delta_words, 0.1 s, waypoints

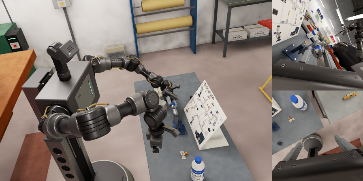R -5 892 714, 0 100 0, -17 0 -99, 110. L 113 1088 1229, 10 0 -99, -71 -70 -7, 40. Base. Camera 1967, -7 61 79, 99 12 0

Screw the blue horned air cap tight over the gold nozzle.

R right 0 L down 1 tipnear 3 tipleft 28 open 1 B500500500
